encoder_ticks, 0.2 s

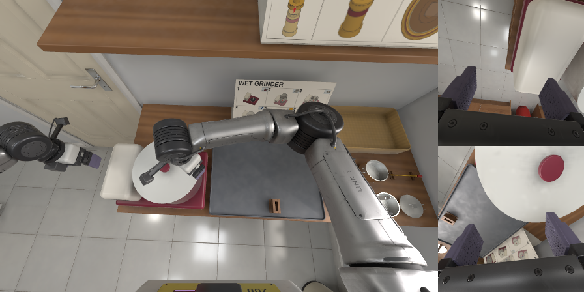R joints 74 3 -85 109 -104 98 144, 354 98 1175, 1 0 -100, 63 77 1, 94. L joints 73 87 -90 119 81 -75 31, 370 459 1132, 0 0 -100, -5 -100 0, 94. Torso joints 549. Base. Head 0 69. Camera 216 0 1672, 36 0 -93, 0 -100 0
2893,2082,1077,3287,859,3168,3681,94,2881,3033,1020,3399,2967,1190,2396,94,549,0,0,2048,2048,2830

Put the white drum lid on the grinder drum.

2916,2146,1077,3355,891,3163,3689,94,2880,3033,1019,3398,2967,1190,2396,94,549,0,0,2048,2048,2830
